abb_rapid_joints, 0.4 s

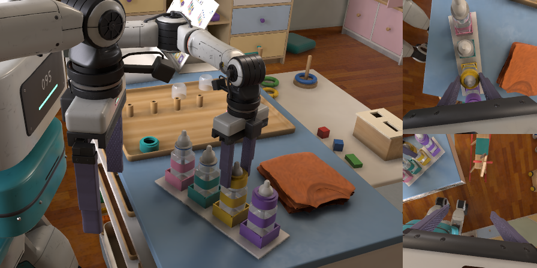R joints -12 134 45 123 -40 85 -127, 301 -219 323, 0 0 -100, 0 -100 0, 128. L joints 88 27 -85 85 -92 94 -164, 510 118 125, 0 0 -100, 68 74 0, 55. Torso joints 299. Base. Camera 452 -757 760, -2 85 -52, 100 6 5
T_ROB_R: MoveAbsJ [-12.2,134.4,44.6,122.8,-40.4,85.0,-126.5], vmax, fine, tool0;
T_ROB_R: g_MoveTo 128.0;
T_ROB_L: MoveAbsJ [88.0,26.8,-85.1,85.3,-92.2,93.6,-164.0], vmax, fine, tool0;
T_ROB_L: g_MoveTo 54.9;
Set_torso [298.9];
Set_base [0.0,0.0,0.0];

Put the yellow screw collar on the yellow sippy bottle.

T_ROB_L: MoveAbsJ [87.9,26.8,-85.2,85.2,-92.3,93.6,-164.2], vmax, fine, tool0;
T_ROB_L: g_MoveTo 65.8;
Set_base [0.1,0.0,0.0];
